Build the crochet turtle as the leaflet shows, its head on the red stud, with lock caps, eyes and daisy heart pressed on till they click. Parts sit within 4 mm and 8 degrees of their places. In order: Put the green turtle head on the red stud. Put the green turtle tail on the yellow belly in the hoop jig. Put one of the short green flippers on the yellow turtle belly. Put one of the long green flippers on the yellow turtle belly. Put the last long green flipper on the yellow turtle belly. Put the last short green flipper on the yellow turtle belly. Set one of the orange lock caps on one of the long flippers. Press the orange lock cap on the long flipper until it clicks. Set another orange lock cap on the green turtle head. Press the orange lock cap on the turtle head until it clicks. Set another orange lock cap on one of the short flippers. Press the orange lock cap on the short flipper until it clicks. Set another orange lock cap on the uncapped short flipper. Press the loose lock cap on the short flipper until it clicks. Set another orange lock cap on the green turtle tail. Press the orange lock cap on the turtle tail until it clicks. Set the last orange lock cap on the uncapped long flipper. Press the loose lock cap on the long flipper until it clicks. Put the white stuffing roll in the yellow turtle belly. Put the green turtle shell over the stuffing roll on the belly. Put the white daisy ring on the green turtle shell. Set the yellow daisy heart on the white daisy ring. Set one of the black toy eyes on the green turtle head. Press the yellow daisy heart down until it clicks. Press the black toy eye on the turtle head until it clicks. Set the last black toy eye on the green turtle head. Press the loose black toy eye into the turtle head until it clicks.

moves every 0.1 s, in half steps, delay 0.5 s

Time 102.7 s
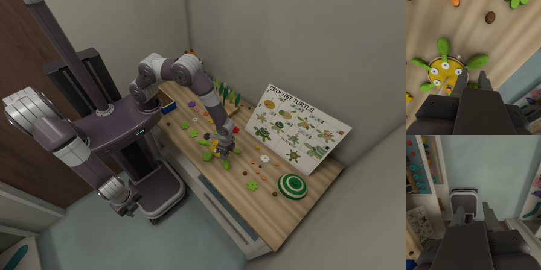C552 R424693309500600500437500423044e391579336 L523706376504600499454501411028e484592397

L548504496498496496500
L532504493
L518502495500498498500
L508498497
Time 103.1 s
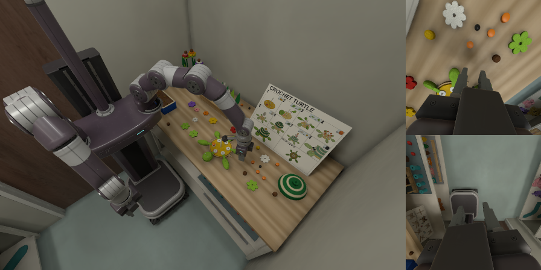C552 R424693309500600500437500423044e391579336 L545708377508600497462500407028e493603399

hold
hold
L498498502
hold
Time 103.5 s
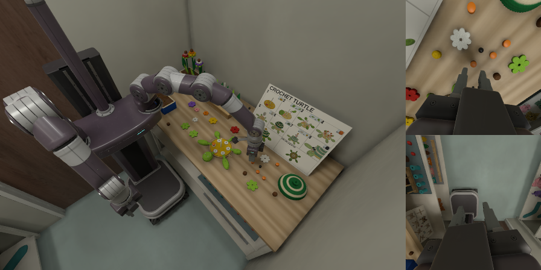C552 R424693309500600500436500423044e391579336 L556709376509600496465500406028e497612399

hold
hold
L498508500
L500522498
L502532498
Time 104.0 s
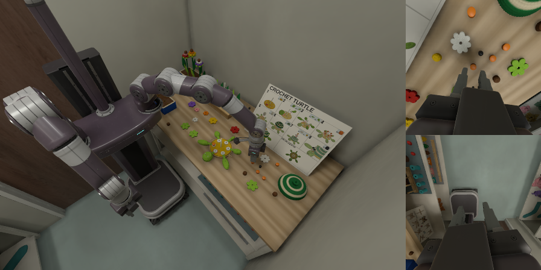C552 R424693309500600500437500423044e391579336 L557710375509599497466500406028e498614399

L502532500
L500528500
L498520500
L500512500
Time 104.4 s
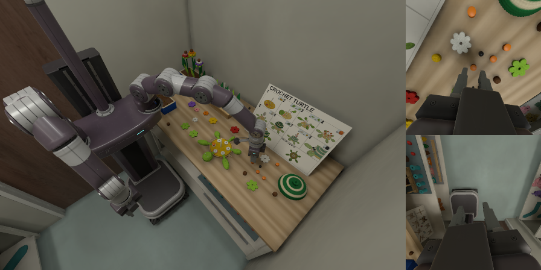C552 R424693309500600500437500423044e391579336 L557711375509599497466500406028e498614399

L500506500
L498502500
hold
hold
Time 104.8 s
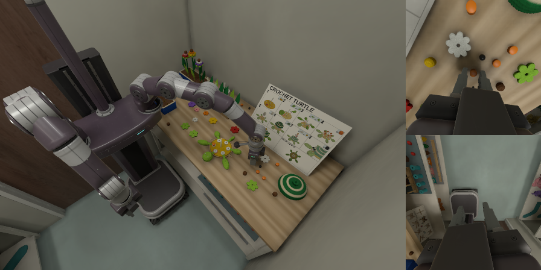C552 R424693309500600500437500423044e391579336 L558719375509600497466500406028e499622399

L496498500500500498472
hold
L498498500500500500500
hold
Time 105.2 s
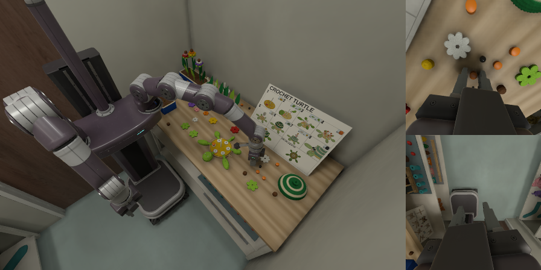C552 R424693309500600500437500423044e391579336 L558720375509599497466500406028e499623399

hold
hold
L496484500
L492472503
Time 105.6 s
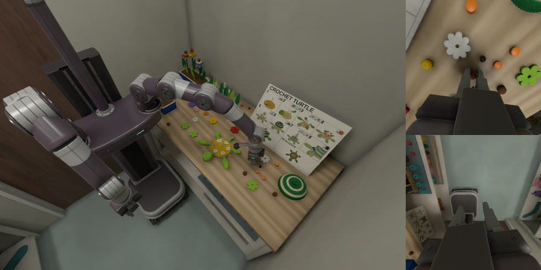C552 R424693309500600500437500423044e391579336 L558720375510599496466500406017e499623399

L478458506500494500500
L463452513500488500500
L442448521500476502500
L424450526500466502500
L414454529500458502500
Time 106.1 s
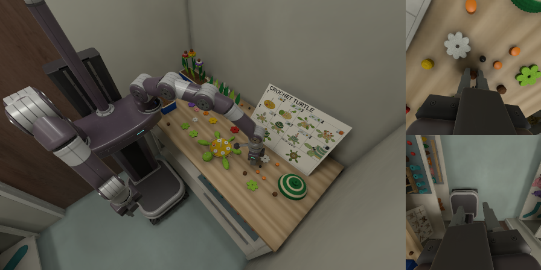C552 R424693309500600500437500423044e391579336 L558718375510599496466500406017e499620399

L408460532500452504500
L406464534500450504500
L408470534502452502500
L406476532502454502500
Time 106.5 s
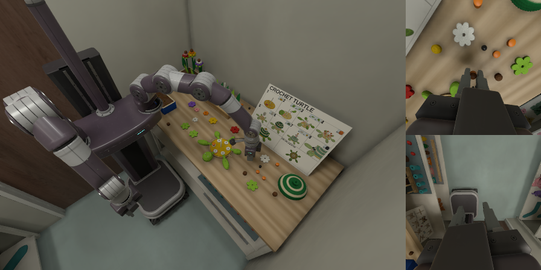C552 R424693309500600500436500423044e391579336 L551710378511599497475500403017e495608400

L406480532500458502500
L412492533500466500500
L424508530500476500500
L455528518
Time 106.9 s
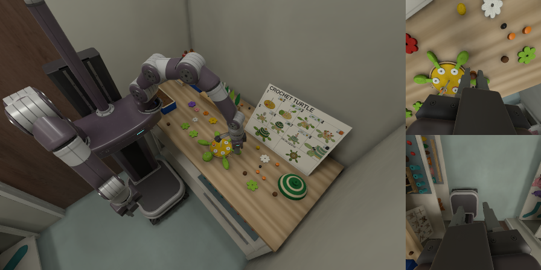C552 R424693309500600500436500423044e391579336 L533701384510599500509499400017e485590402

L487542507
L500540502
L502528502
L500514502
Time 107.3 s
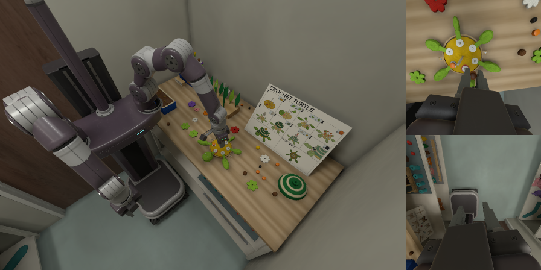C552 R424693309500600500437500423044e391579336 L512698391510599504540499408017e474580405

L498506502
hold
hold
hold
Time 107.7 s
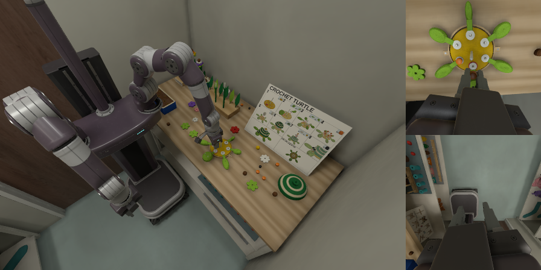C552 R424693309500600500437500423044e392579336 L508705393509599504542500409017e476584403

hold
hold
hold
hold
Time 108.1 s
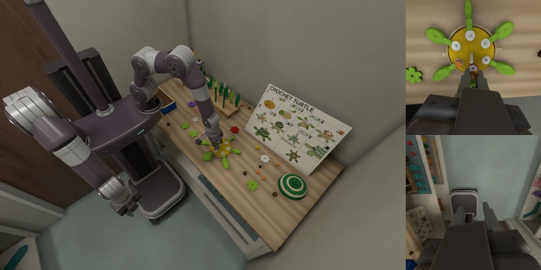C552 R424693309500600500437500423044e391579336 L509708393510599504542500409017e477586403

L498510502
L498520502
L498522500
L498518500
L498512500
L498506500
L498506500
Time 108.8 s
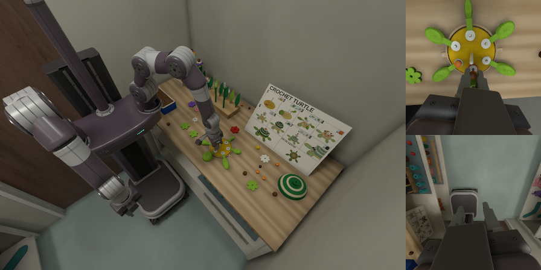C552 R424693309500600500437500423044e391579336 L509710393509599504542500409017e478588403

L498506502
L498504502
L498502500
hold
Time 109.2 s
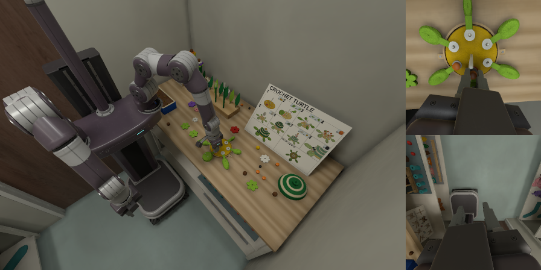C552 R424693309500600500437500423044e391579336 L509713393510599504542500409017e479590402

L498500500
hold
hold
hold
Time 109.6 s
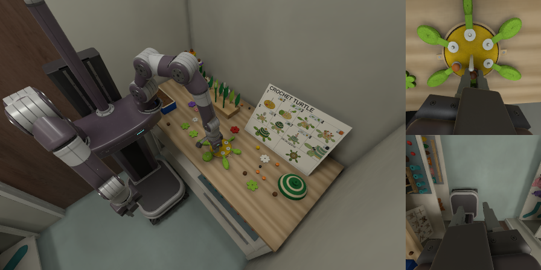C552 R424693309500600500437500423044e391579336 L509714393510599504542500409017e480592402

L498498500500500500510
L498498500500500500508
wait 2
L498492500
L498486500498500504500
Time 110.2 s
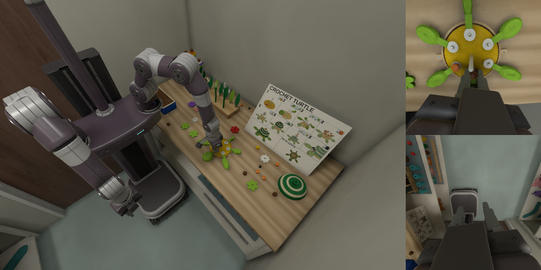C552 R424693309500600500437500423044e391579336 L509715393510599504542500409017e480592402

L496486500497500508500
L496490502495500510500
L496494500495498510500
L496496498497500508500
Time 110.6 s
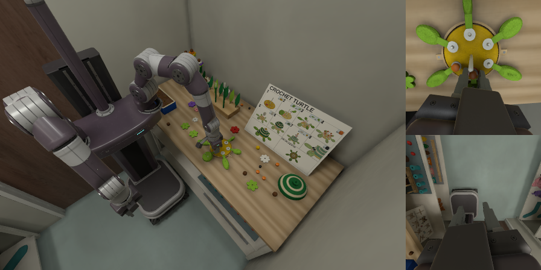C552 R424693309500600500437500423044e391579336 L509715393509599504542500409025e480592402

L498496498497500506500
hold
L498498502500500500500
hold
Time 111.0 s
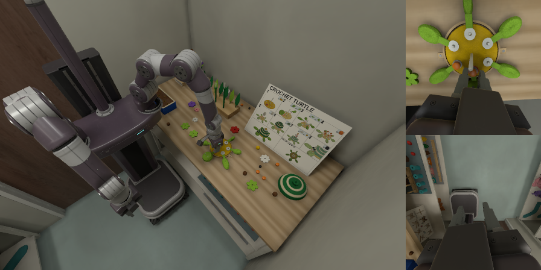C552 R424693309500600500437500423044e391579336 L508712393502600501543500410025e483590403

L496498500500500500475
hold
hold
hold
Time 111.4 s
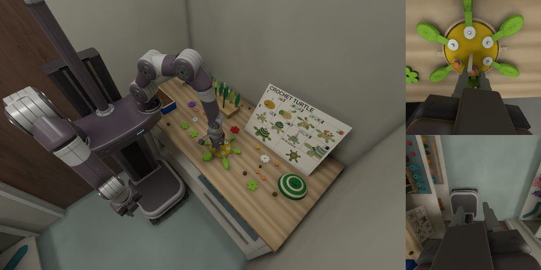C552 R424693309500600500437500423044e391579336 L508712393500600500543500410025e483590404

L498502500
L498508502
L498512502
L500514500
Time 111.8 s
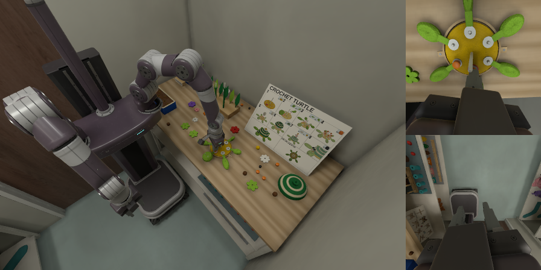C552 R424693309500600500437500423044e391579336 L508712393500600500543500410000e483590404

L500518500
L500522500
L500524500
hold
hold
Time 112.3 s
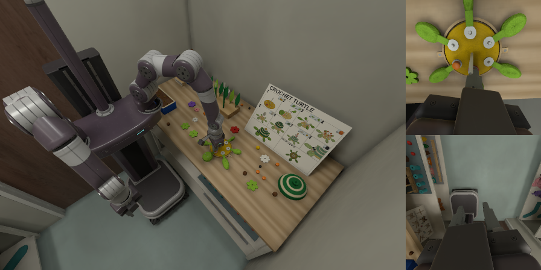C552 R424693309500600500437500423044e391579336 L508713393500600500543500410000e484591404

hold
hold
L498508502
L498492502
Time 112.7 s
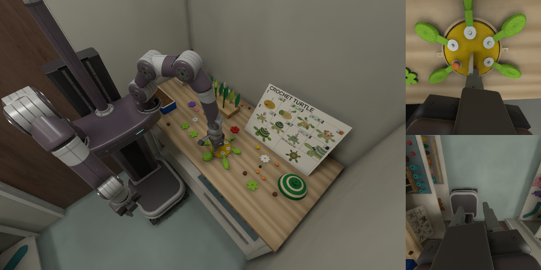C552 R423693309500600500437500423044e392579336 L508714393500600500543500410000e484592403

L498472500
L500448500
L500430500
L510416497
L527414492
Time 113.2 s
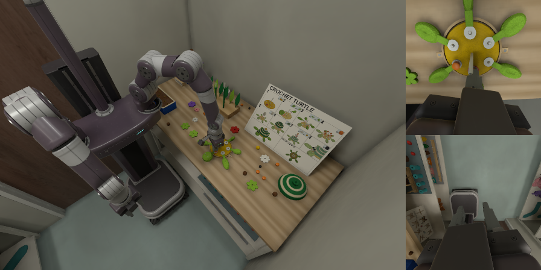C552 R423693309500600500436500423044e392579336 L508714393500600500543500410000e484591403

L549420486500500500528
L570450478
L586488473
L592520472
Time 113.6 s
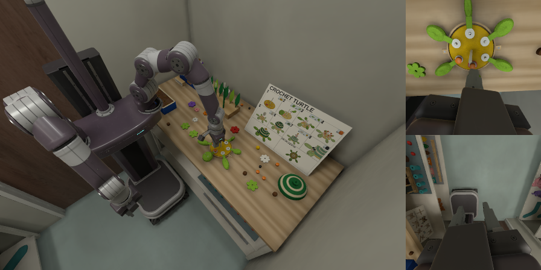C552 R424693309500600500436500423044e391579336 L509702393500600500543500410000e480584405

L586540475
L573544480
L555538483
L537528489
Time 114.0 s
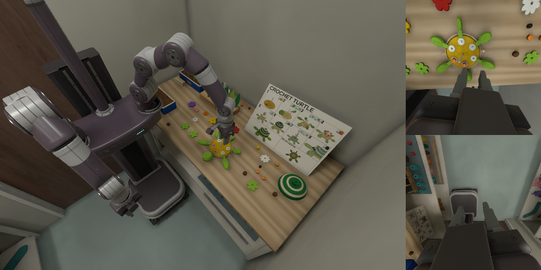C552 R424693309500600500437500423044e391579336 L521689389500600500543500410028e477578407

L523520492
hold
hold
L498498500
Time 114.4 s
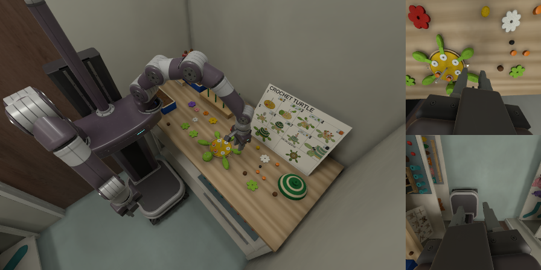C552 R424693309500600500437500423044e391579336 L540698384499600500543500410028e491595403

hold
B501500500
B509500500
B522500500
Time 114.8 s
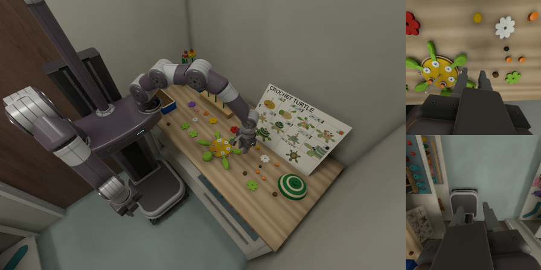C552 R424693309500600500437500423044e391579336 L543701383500600500543500410028e493599402

B536500499
B545499499
B547499499
B542499499
B531500499
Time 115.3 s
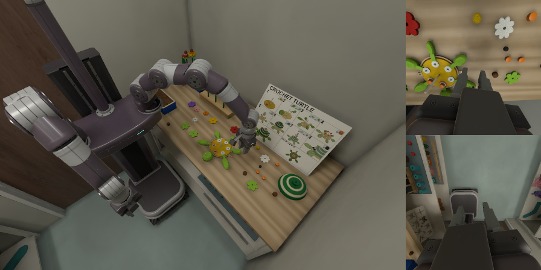C552 R425692308500600499437500423044e394579333 L545700382500600499543499410028e496599399

B516500500
hold
hold
hold
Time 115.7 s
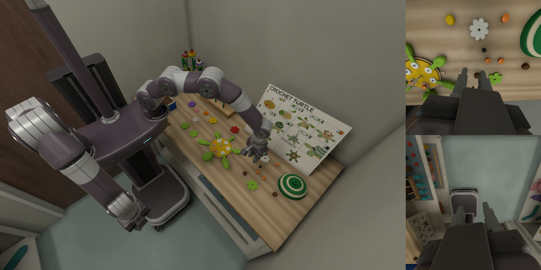C552 R436693294500600500436500423044e403579321 L556701367500600500542500409028e505599388

hold
hold
hold
hold
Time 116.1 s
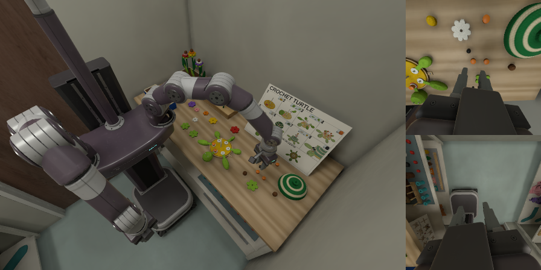C552 R441693288500600500436500423044e408579315 L561701361500600500542500409028e510598381

hold
hold
L500506500
L500516500
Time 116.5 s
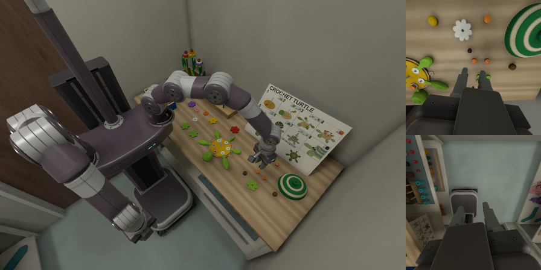C552 R441693288500600500436500423044e409579315 L561701361500600500542500409028e510599381

L500526500
L502530500
L502526500
L500518500
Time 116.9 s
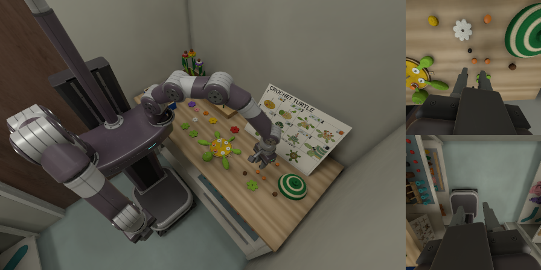C552 R441693288500600500436500423044e409579315 L561701361500600500542500409028e511600381

L498510500
L498504500
hold
hold
